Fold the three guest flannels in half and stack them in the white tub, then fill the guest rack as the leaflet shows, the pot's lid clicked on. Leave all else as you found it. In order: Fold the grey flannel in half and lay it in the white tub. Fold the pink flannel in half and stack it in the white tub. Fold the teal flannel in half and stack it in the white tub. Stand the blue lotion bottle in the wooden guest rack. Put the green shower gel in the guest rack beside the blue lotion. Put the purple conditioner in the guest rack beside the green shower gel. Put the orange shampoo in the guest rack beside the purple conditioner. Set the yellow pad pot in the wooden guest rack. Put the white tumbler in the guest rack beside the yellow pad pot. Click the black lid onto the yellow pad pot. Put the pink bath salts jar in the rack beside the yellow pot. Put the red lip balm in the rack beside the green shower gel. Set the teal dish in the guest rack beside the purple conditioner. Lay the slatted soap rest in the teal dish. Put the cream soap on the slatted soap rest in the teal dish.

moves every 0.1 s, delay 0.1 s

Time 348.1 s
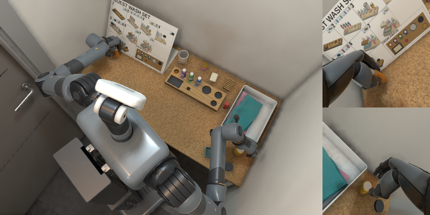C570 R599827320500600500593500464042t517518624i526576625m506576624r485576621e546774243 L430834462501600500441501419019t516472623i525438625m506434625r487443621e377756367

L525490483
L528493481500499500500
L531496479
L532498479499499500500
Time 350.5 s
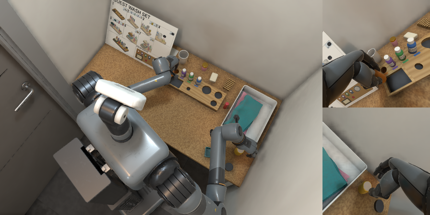C570 R599827320500600500593500464042t517518624i526576625m506576624r485576621e546774243 L513829430500600500451500413019t516472624i525438625m506434625r487443621e425785363

L512503515
L507501510
L503500505
hold
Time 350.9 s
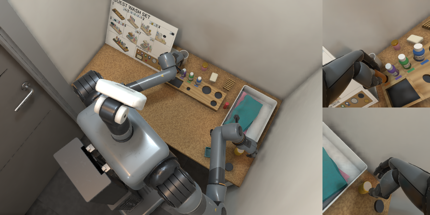C570 R599827320500600500593500464042t517518624i526576625m506576624r485576621e546774243 L518830436500600500451500413019t516472624i525438625m506434625r487443621e429785366

hold
hold
L500500500
L500501500
L500503499
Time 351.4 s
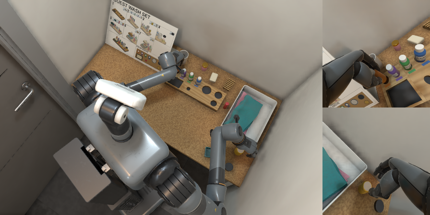C570 R599827320500600500593500464042t517518624i526576625m506576624r485576621e546774243 L518830436500600500451500413019t516472624i525438625m506434625r487443621e430785366

L500504499
L500504499t503483495
L500504499
L500505500
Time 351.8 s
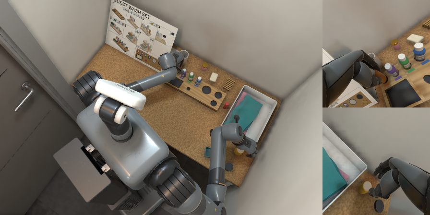C570 R599827320500600500593500464042t517518624i526576625m506576624r485576621e546774243 L518832436501600500451500413019t516472624i525438625m506434625r487443621e430785366

L500506500
L500506500
L500505500
L500505500
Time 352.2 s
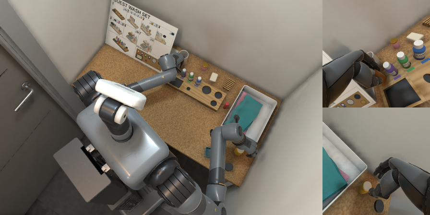C570 R599827320500600500593500464042t517518624i526576625m506576624r485576621e546774243 L518834436501600500451500413019t517472624i525438625m506434625r487443621e430785366

L500505500
L500505500
L500504500
L500503500
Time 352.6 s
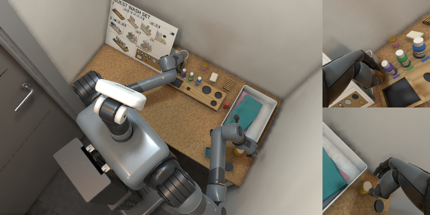C570 R599827320500600500593500464042t517518624i526576625m506576624r485576621e546774243 L518837436500600500451500413019t517472624i525438625m506434625r487443621e430785366

L500502500
L500502500
hold
hold
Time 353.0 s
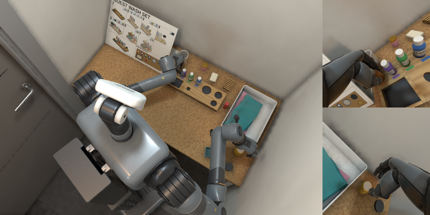C570 R599827320500600500593500464042t517518624i526576625m506576624r485576621e546774243 L518838436501600500451500413019t517472624i525438625m506435625r487443621e431785366

Lt502487497i499509498m500505499
Lt501496499i500503499m500502499
Lt500501500i500499500m500499500r500499500
Lt500501500r500498500
Lt500501500i500498500m500498500r500497500
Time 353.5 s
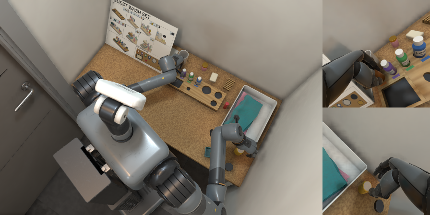C570 R599827320500600500593500464042t517518624i526576625m506576624r485576621e546774243 L518838436501600500451500413022t517474624i525437625m506433625r487443621e431785366

Lt500502500i500498500m500497500r500497500
Lt500505500i501493500m500494500r499493500
Lt500510499i501487499m500489500r499485500
Lt500508499m500492500r499487500
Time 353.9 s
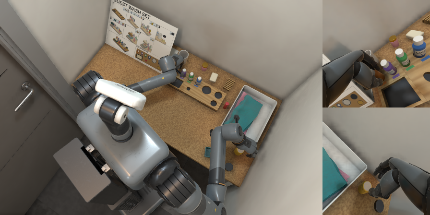C570 R599827320500600500593500464042t517518624i526576625m506576624r485576621e546774243 L518838436501600500451500413030t517477624i525433625m506429625r486437621e431785365

Lt500504500m500496500r499490500
Li500498500r499494500
hold
hold
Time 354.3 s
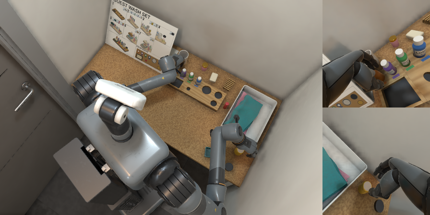C570 R599827320500600500593500464042t517518624i526576625m506576624r485576621e546774243 L518838436501600500451500413043t517483624i526423625m506423625r485424621e431785366

hold
Rt500495500i500504500m500505501r500505500 L500495500t500505500i500495500m500496500r500495500
R500501500t500492500i501508500m500508501r499508500 L500490499t500511500i501490500m500490500r499490500
R500502500m500508500 L499486500t500515500i501485500m500485500r499485500
